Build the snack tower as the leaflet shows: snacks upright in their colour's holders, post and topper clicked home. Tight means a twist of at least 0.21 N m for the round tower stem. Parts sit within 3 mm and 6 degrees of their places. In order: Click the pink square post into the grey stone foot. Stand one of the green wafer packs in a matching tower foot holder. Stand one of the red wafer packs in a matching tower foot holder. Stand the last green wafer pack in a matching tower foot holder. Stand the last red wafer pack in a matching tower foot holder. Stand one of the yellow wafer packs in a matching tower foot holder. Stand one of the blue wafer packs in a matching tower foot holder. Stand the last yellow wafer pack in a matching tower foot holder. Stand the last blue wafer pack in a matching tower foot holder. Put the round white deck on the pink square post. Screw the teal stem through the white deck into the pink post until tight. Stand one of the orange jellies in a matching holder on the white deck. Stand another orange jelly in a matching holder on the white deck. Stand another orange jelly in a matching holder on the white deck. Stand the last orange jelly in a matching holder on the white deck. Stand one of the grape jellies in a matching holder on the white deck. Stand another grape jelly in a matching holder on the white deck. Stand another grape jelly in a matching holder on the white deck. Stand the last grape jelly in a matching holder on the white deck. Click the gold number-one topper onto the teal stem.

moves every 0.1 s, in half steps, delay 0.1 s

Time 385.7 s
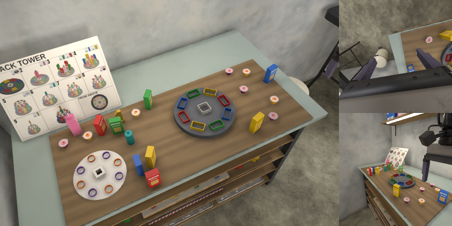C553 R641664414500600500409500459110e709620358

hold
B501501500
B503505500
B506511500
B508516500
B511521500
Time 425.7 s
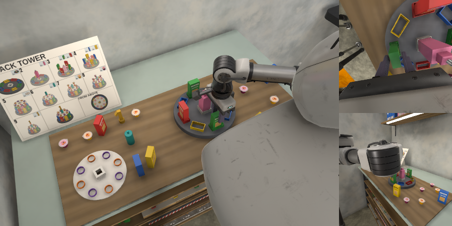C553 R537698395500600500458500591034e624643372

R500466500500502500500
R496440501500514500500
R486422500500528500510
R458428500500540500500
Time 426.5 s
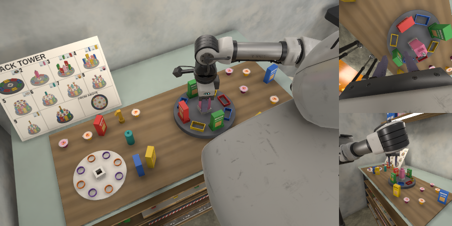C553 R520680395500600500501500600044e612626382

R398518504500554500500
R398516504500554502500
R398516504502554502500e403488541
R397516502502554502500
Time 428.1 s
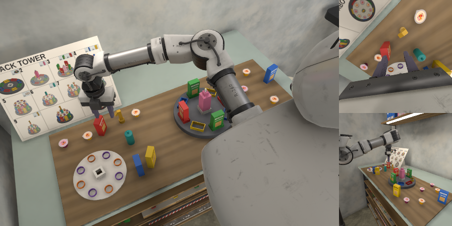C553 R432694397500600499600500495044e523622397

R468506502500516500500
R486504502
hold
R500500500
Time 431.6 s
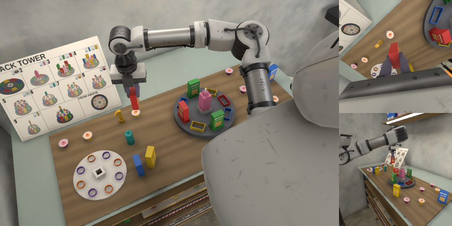C553 R466676406500600500600500504021e553620402

R600480523500488500500
R600480523500488500500
R602480525500490498500
R602478523500490498500
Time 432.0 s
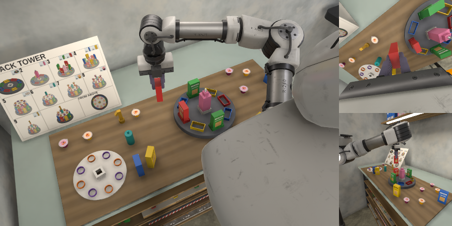C553 R488671411499600500599500513021e574619399

R600478523500488498500
R600478523500488498500
R600480525498490500500
R600480523498490500500e573498456
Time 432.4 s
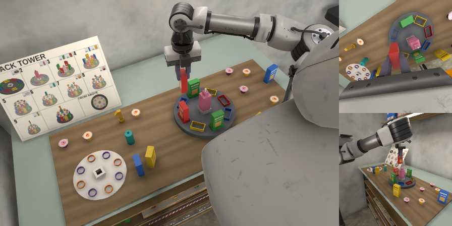C553 R510666417500600500598500521021e593619392

R600480523500490500500
R600484523500488498500
R598498525500488498500
R592524524500490500500
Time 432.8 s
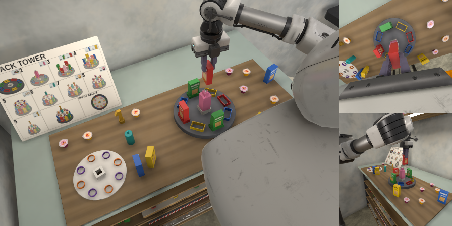C553 R532663422500600500596500529021e609620382

R581552519500490500500
R558578514500490498500
R534592510500490498500
R515592504502490500500
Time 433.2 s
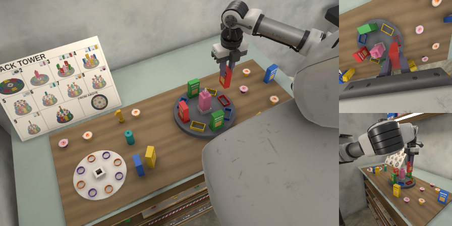C553 R547676425500600499593500536021e619628375

R506580501502492500500
R502556500500494500500
R500532500
R500516498
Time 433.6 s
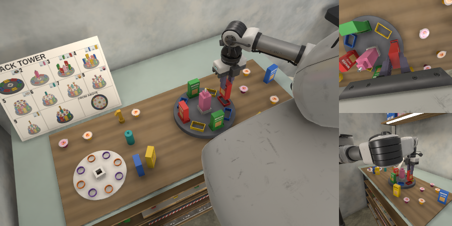C553 R549691426500600500591500542021e622637374

hold
hold
hold
R500504500
R500510498500498500500
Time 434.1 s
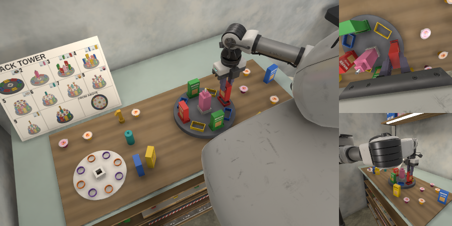C553 R549692425500600500591500542021e622638374

R502518498
R502522500
R500520500
R500514500
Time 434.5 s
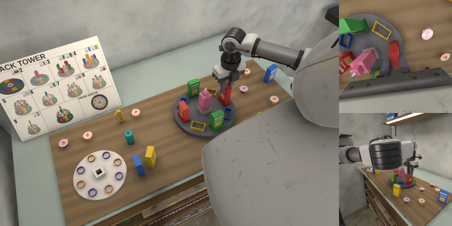C553 R549696425500600500591500542021e623639374

R500510500
R500508500500500500513
hold
hold
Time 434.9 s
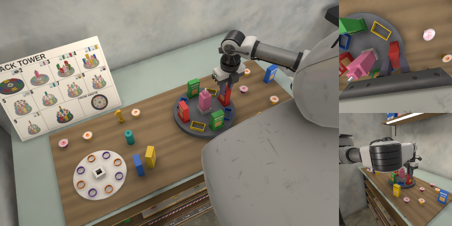C553 R549698425500600500591500542022e623641374

hold
hold
hold
R500484500
R500468500500498500500
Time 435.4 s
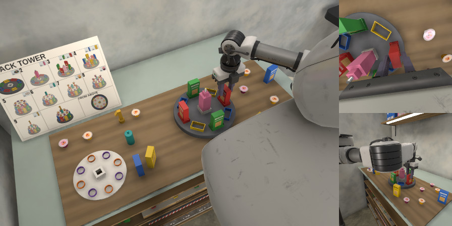C553 R549698425500600500591500542034e623641374

R502452498500482500500
R505442493500464500510e503484494
R514446484500450500500
R521458473500440500500
